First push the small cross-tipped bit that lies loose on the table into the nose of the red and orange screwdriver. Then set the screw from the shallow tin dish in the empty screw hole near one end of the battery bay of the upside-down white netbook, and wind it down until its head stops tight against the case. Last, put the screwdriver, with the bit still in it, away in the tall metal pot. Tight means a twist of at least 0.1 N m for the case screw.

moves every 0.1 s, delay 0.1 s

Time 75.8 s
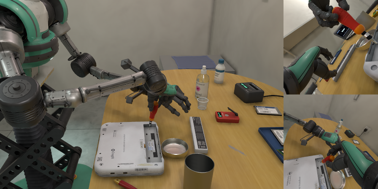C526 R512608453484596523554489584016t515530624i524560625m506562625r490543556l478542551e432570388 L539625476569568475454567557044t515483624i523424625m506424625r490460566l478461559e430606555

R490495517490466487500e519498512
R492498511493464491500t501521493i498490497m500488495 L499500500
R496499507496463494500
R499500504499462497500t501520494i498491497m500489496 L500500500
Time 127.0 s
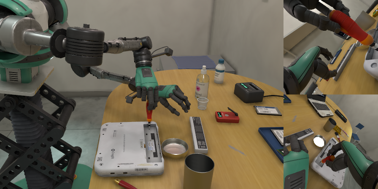C526 R509612463499600500522500403014t517531624i524559625m506563624r490543556l478542551e464545416 L539625476569568475454568557044t515483624i523424625m506424625r490460566l478461559e430606556

R500499500500492500500
hold
hold
R500498500
R500496500500496500500
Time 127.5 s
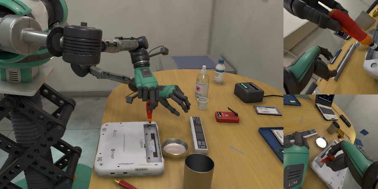C526 R509612463499600500532500405014t517531624i523559625m506562625r490543556l478542551e463544414 L539625476569568475454567557044t515483624i523424625m506424625r490460566l478461559e430606556

R500496500501477500500t499519494
R499498499501457500500e483487470
R498498499501447500500t498520493m500487494
R498498500501445501500t499523492i499493498m500486493
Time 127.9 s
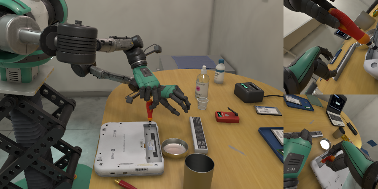C526 R510611463499600500553500415014t517531624i523559625m506562625r490543556l478542551e460541408 L539625477569568475454568557044t515483624i523424625m506424625r490460566l478461559e430606556

R499498500501444501500t500526490i499492497m499484492e466493461
R499498500501444500500t500527489i498491497
R499498500501444500500
R499500500501445500500e472495478
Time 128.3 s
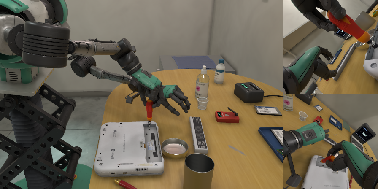C526 R509610462499600499600501490014t517531624i524559625m505562625r490543556l478542551e447538392 L539625476569568475454567557044t515483624i523424625m506424625r490460566l478461559e430606556

R500500500502452500500
R501499500502460500500
R500499500502464501500
R500499499501465501500t499525490e503500502
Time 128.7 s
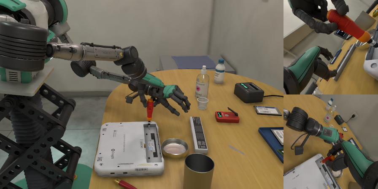C526 R509610462499600499582501558014t517532624i523559625m505562625r490543556l478542551e439536385 L539625476569568475454568557044t515483624i523424625m506424625r490460566l478461559e430606556

R501499500501465500500e507500505
R501499500501464500500
R500498500501460500500
R498500500502454500500
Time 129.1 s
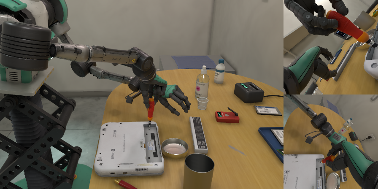C526 R509610462499600499543501590014t516532624i523559625m505562625r490543556l478542551e441537387 L539625476569568475454568557044t515483624i523424625m506424625r490460566l478461559e430606556

R500499500502448500500e528510524
R500499500501445500500t498526490i499491497
R500499501501444500500
R500500500501444500500e533504543
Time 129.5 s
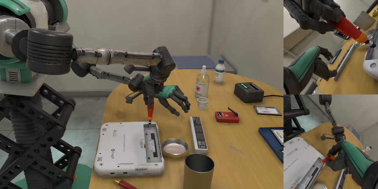C526 R509610462500600500472500596014t516532624i523559625m505562625r490543556l478542551e451542396 L539625476569568475453567557044t515483624i523424625m506424625r490460566l478461559e430606556

R500501499500444500500
R500500499499444500500
R500501499499444500500e520499542
R500501499499445500500
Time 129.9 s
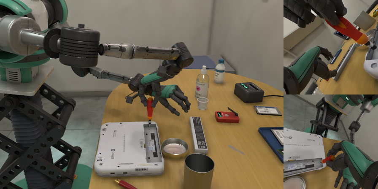C526 R508611462500600501411499545014t515532624i524558625m505563625r490543556l478542551e463544414 L539625476569568475454568557044t515483624i523424625m506424625r490460566l478461559e430606556

R500500499499457500500
R500500499499478500500
hold
Rt498519494i499496499m501486494
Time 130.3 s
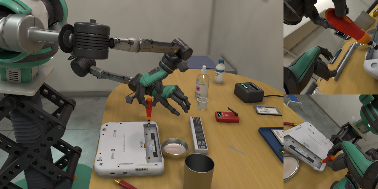C526 R508611462499600501401499487014t515532624i524558625m505563625r490543556l478542551e467544424 L539625477569568475454568557044t515483624i523424625m506424625r490460566l478461559e430606556

Rt498518494
hold
Ri499497499m499487494
R500500501
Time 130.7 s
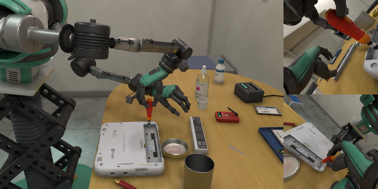C526 R508611462499600500401499487014t513531624i523558625m507563625r490543556l478542551e467544424 L539625476569568475454567557044t515483624i523424625m506424625r490460566l478461559e430606556

R500501501t501519494
hold
R500501500
hold
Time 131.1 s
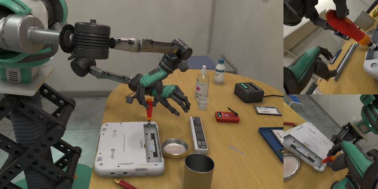C526 R508611462499600500401499487014t513531624i523558625m505563625r490543556l478542551e467544425 L539625476569568475454567557044t515483624i523424625m506424625r490460566l478461559e430606556

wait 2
R499500500
R499501500
Rt502519494m500486494
R500501500
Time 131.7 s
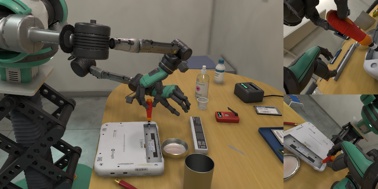C526 R508612462499600500401499487014t513531624i523558625m505563625r490543556l478542551e467544425 L539625476569568475454567557044t515483624i523424625m506424625r490460566l478461559e430606556

R500501500
hold
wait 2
R500501500
R500502500499511499500
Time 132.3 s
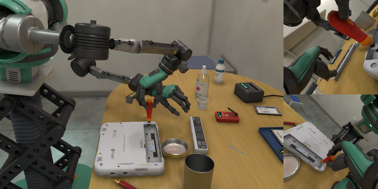C526 R508612462499600500401499487014t514531624i523559625m505563625r490543556l478542551e467544425 L539625476569568475454567557044t515483624i523424625m506424625r490460566l478461559e430606556

R499501500499531499500
R499502500500547500500t502523492i499494498m500484493
R499502500500552500500t503525490i499492497m500483492
R499502500500553500500t503527489m500482491
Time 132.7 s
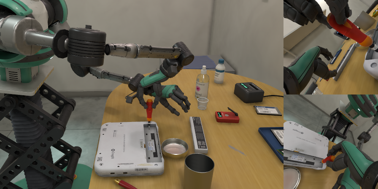C526 R508612462500600500406500535014t514531624i523558625m506563625r490543556l478542551e465546419 L539625477569568475454568557044t515483624i523424625m506424625r490460566l478461559e430606556

R499502500500553500500
R499502500500553500500
R499502500499553500500
R499503500499554500500
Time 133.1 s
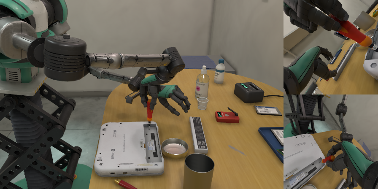C526 R508612462500600499448500586014t514531624i524558625m507563625r490543556l478542551e455548402 L539625476569568475454568557044t515483624i523424625m506424625r490460566l478461559e430606556

R499503499500554500500
R499503499500553500500t505527490
R499503499499553500500
R500503499499552499500t507527489i498494498
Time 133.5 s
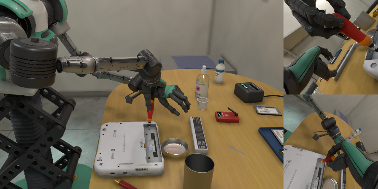C526 R508612462499600499523501597014t512531624i524557624m508564625r490543556l478542551e442546388 L539625476569568475454568557044t515483624i523424625m506424625r490460566l478461559e430606556

R500504498498551498500
R499503499499553499500
R500503500500556500500
R501502500500557499500
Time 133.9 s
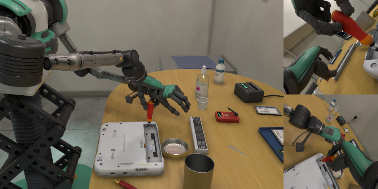C526 R508612462499600499583502556014t513531624i524557624m508563624r490543556l478542551e437544384 L539625476569568475454568557044t515483624i523424625m506424625r490460566l478461559e430606556

R501502500499555499500t507528489
R500503500499554499500
R500503500499554499500
R500503500498553500500
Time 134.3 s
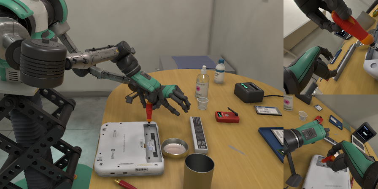C526 R509612462499600501595501470014t514531624i524557625m508563625r490543556l478542551e446548391 L539625476569568475454568557044t515483624i523424625m506424625r490460566l478461559e430606556

R500502500498553500500
R500502501498553500500t508527489
R500502501498553500500
R500503501499553501500
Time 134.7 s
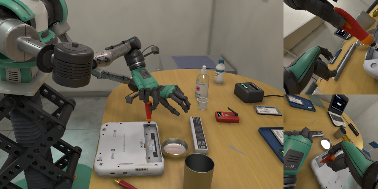C526 R509612462500600501547501412014t515531624i524558625m508563625r490543556l478542551e458554407 L539625476569568475454567557044t515483624i523424625m506424625r490460566l478461559e430606556

R500502501499545501500
R500502500498526500500
hold
hold
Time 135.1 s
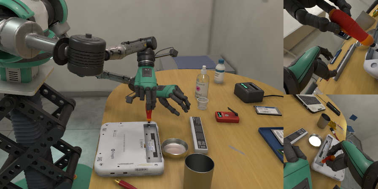C526 R509613463500600500498500400014t517532624i524559625m508563625r490543556l478542551e465552418 L539625477569568475454568557044t515483624i523424625m506424625r490460566l478461559e430606556

Ri498491496
R500500500500497500500
R500500500500490500500e499490495
R499500500500487501500e499485494
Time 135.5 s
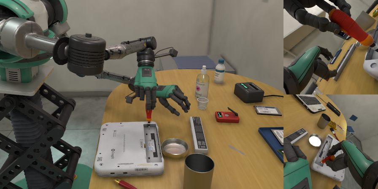C526 R509612463500600500502500400014t518532624i524559625m507563625r490543556l478542551e465551418 L539625476569568475454568557044t515483624i523424625m506424625r490460566l478461559e430606556

R499498499500492501500e500486497
R499497499500490500500t501526490
R500497500500472500500t500525490i498491497m498484492e493487484
R500497500500455500500t498518494i498494499m498488495
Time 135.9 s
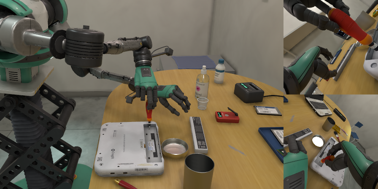C526 R509612463499600500521500402014t520532624i524559625m507562624r490543556l478542551e464546416 L539625476569568475454568557044t515483624i523424625m506424625r490460566l478461559e430606556

R499497499501448500500t498521493i498493498m499486494
R498498499501447501500t498523491i498491497m500486493e475488462
R499498500501447501500t498526489i498489496m500485492
R500498501501447500500i498490496
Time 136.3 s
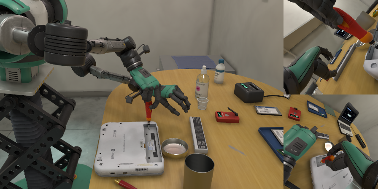C526 R509611462499600499583501444014t520532624i524559625m507562624r490543556l478542551e457540403 L539625476569568475454568557044t515483624i523424625m506424625r490460566l478461559e430606556

R499498500501447500500t497526489e465496465
R499498500501448500500
R500498500502451500500
R500500499502454501500
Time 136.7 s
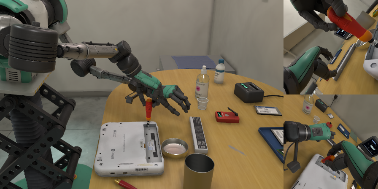C526 R508610462499600499598501518014t519532624i523559625m507562624r490543556l478542551e443538389 L539625476569568475454567557044t515483624i523424625m506424625r490460566l478461559e430606556

R501500499502459501500e489496493
R501499500502463501500
R501498500501464500500t498526490i499491497
R500499500501464500500
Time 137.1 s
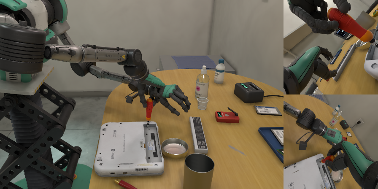C526 R508610462499600499576502565014t518532624i523559625m507562624r490543556l478542551e438537385 L539625476569568475454568557044t515483624i523424625m506424625r490460566l478461559e430605555

R501499500501463500500e511504507
R500500500501462500500
R500499500502456500500
R500498500502449500500e527510523
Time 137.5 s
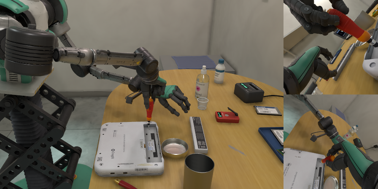C526 R508610462499600499525501597014t517532624i524558625m507563625r490543556l478542551e442540387 L539625476568568475453567557044t515483624i523424625m506424625r490460566l478461559e430606556

R500499500501446500500
R500499500501446500500
R500501500500446501500t498526489i498493497e532505540
R501501500500447501500
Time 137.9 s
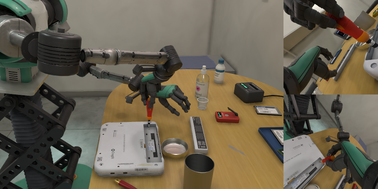C526 R508610462500600500449499586014t517532624i524558625m507563625r490543556l478542551e453544399 L539625476569568475454568557044t515483624i523424625m506424625r490460566l478461559e430606555

R501500499500447500500e526500543
R500500499500446500500
R500500499499446500500
R500501499499450500500e511494530
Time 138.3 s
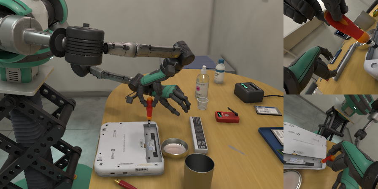C526 R508611462499600501403499525014t515532624i524558624m507564625r490543556l478542551e464545416 L539625476569568475454568557044t515483624i523424625m506424625r490460566l478461559e430606556

R500500499499468500500
hold
R500500499499498499500t500522492i499494499m498483493
R500500499t500517494i499497499m499485493
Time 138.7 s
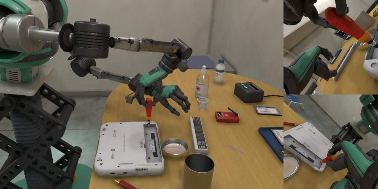C526 R508611462499600501401499487014t515532624i524558624m507564625r490543556l478542551e467543424 L539625476569568475454568557044t515483624i523424625m506424625r490460566l478461559e430606556

Rm499485494
hold
R500501501
R500503502
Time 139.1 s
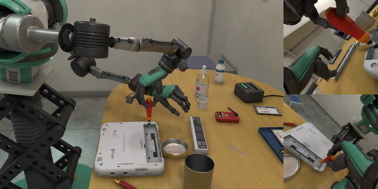C526 R508611462500600500401500487014t515532624i524559625m506564625r490543556l478542551e467543424 L539625476569568475454568557044t515483624i523424625m506424625r490460566l478461559e430606556

hold
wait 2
R499500500
R499501501
R499501501
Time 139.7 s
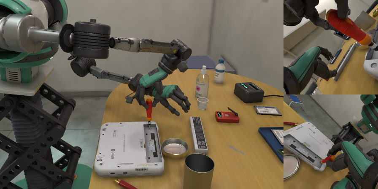C526 R508612462500600500401500487014t515532624i524559625m506564625r490543556l478542551e467544425 L539625476569568475454567557044t515483624i523424625m506424625r490460566l478461559e430606556

R499501500
R499501500
R500501500
R500501500
Rt501519494i499495499m500484493
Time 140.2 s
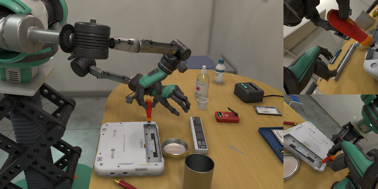C526 R508612462500600500401500487014t515532624i524559625m506564625r490543556l478542551e467544425 L539625476569568475454568557044t515483624i523424625m506424625r490460566l478461559e430606556

Rt501522492i499494498m499483492
Rt501524491i498493498m499482491
Rt501526490i498492497m499482491
hold
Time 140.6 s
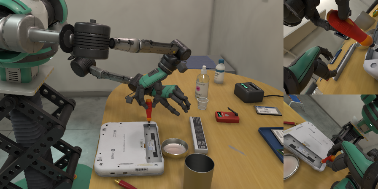C526 R508612462500600500401500487014t515532624i523558625m505563625r490543556l478542551e467544425 L539625476569568475454568557044t515483624i523424625m506424625r490460566l478461559e430606556

hold
hold
R499501501
Rt501523491i499495498m499483492
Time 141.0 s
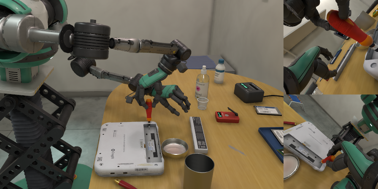C526 R508612462500600500401500487014t515531624i523558625m507563625r490543556l478542551e467544425 L539625476569568475454568557044t515483624i523424625m506424625r490460566l478461559e430606556

Rt501525491i499494498
Rt502526490i499493498m499482491
hold
Rm498482491
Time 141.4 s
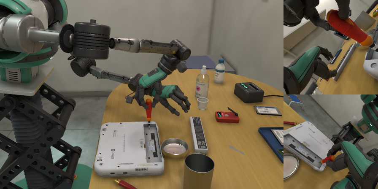C526 R508612463500600500401500487014t515532624i524558625m507563625r490543556l478542551e467544425 L539625476569568475454568557044t515483624i523424625m506424625r490460566l478461559e430606556

hold
hold
hold
R500502500
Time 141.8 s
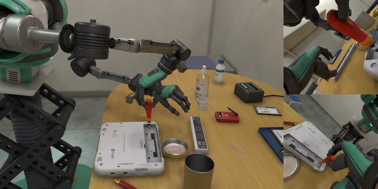C526 R508612463500600500401500487013t516532624i524558625m506563625r490543556l478542551e467544425 L539625476569568475454568557044t515483624i523424625m506424625r490460566l478461559e430606556

R500502500500509500500
R499502500500529500500
R499502500500546500500
R499501500500552500500
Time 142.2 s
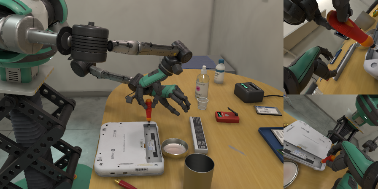C526 R508613463500600500401500514013t515532624i524558625m506563625r490543556l478542551e467545422 L539625477569568475454568557044t515483624i523424625m506424625r490460566l478461559e430606556

R499501500500553500500
R499502500500553500500
R499502500500554500500
R499502500500554500500
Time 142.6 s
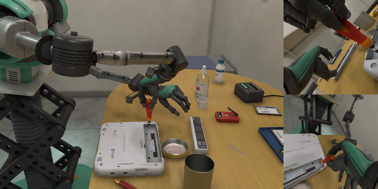C526 R508613463500600499439501579013t514532624i524558625m506563625r490543556l478542551e459547406 L539625476569568475454568557044t515483624i523424625m506424625r490460566l478461559e430606556

R500502499500554500500
R500502498500553500500
R500502498500553500500
R500503498499554500500
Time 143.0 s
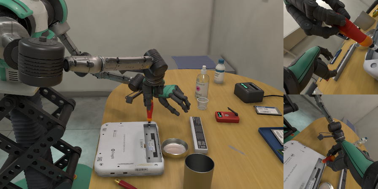C526 R508612462499600499512501599013t514532624i524557625m506563624r490543556l478542551e445547391 L539625476569568475454568557044t515483624i523424625m506424625r490460566l478461559e430606556

R500503498499553499500
R500503498498550498500
R500502498499552499500
R501501499500556500500
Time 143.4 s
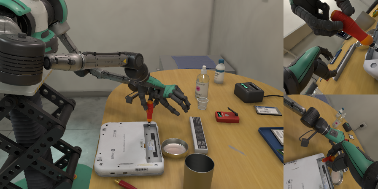C526 R508612462500600498576502565013t514531624i524557625m506563624r490543556l478542551e437543384 L539625476569568475454568557044t515483624i523424625m506424625r490460566l478461559e430606556

R501502500500556499500
R501502500500555499500
R501502500499554499500
R501502500498554499500t504527489
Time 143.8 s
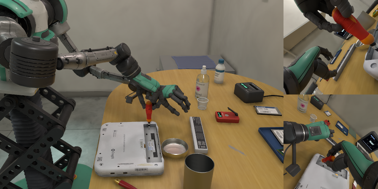C526 R508612462499600501600501491013t514531624i524557625m506563624r490543556l478542551e442546388 L539625476569568475454568557044t515483624i523424625m506424625r490460566l478461559e430606556

R500502500498553500500
R500501501499553500500
R500501501498553500500
R500502501498554500500
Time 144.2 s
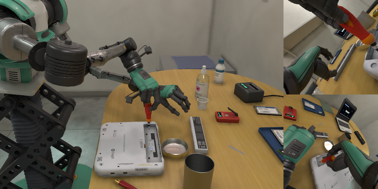C526 R508613462500600501565501424013t514532624i524557625m506563624r490543556l478542551e455551402 L539625476569568475454567557044t515483624i523424625m506424625r490460566l478461559e430606556

R500502501499553500500
R500502501499547500500
R500502501498528500500t505526490
hold
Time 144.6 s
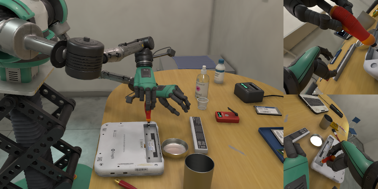C526 R508613463500600500501500400013t514532624i524557625m506563625r490543556l478542551e464553417 L539625477569568475454568557044t515483624i523424625m506424625r490460566l478461559e430606556

R500501499
hold
hold
R500500500500493500500e500493497
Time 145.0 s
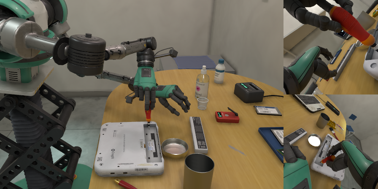C526 R508613463500600500498500400013t515532624i524557625m506563625r490543556l478542551e465551419 L539625476569568475454568557044t515483624i523424625m506424625r490460566l478461559e430606556

R500500500500486501500e499486494
R500499499500489501500i498493497e499486495
R500497499500493500500
R500497499500478500500e495487488
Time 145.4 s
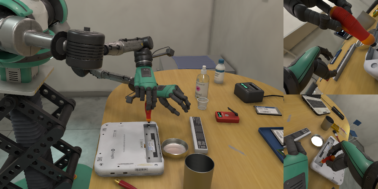C526 R508612462499600500512500401013t517532624i524558625m506563624r490543556l478542551e464547417 L539625476569568475454568557044t515483624i523424625m506424625r490460566l478461559e430606556

R500497500501459500500t501518494i498495498m500486494
R499497499501449500500t500519493i498494498
R498498499501447501500t499522492i498492497m500485493e477487464
R499497500500447501500t499524491i499491497m500484493
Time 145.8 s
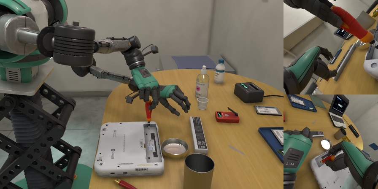C526 R509611462499600500566500425014t518532624i523559625m506562624r490543556l478542551e460542408 L539625476569568475454568557044t515483624i523424625m506424625r490460566l478461559e430606556

R500497501501447500500t499526490i499490497m500483492
R500498500502447500500e465496464
R499498500502447500500
R499498500501449500500
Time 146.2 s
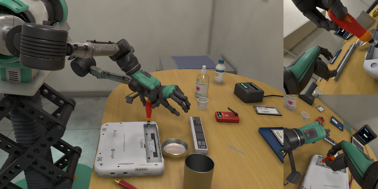C526 R508611462499600499600501493013t518532624i524558625m507562624r490543556l478542551e447539392 L539625476569568475454567557044t515483624i523424625m506424625r490460566l478461559e430606556

R500499500501452500500e479497485
R501500500502457501500
R501499499502461501500
R501499499502464500500
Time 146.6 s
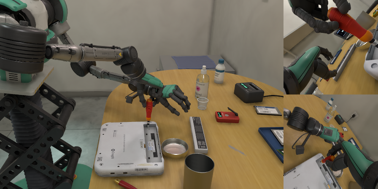C526 R508610462499600499582502558013t517532624i524558625m507562624r490543556l478542551e438537385 L539625476569568475454568557044t515483624i523424625m506424625r490460566l478461559e430606556

R501499500502464500500
R501500500501463500500e509503506
R501499500501462500500t498526489
R501498500501457500500
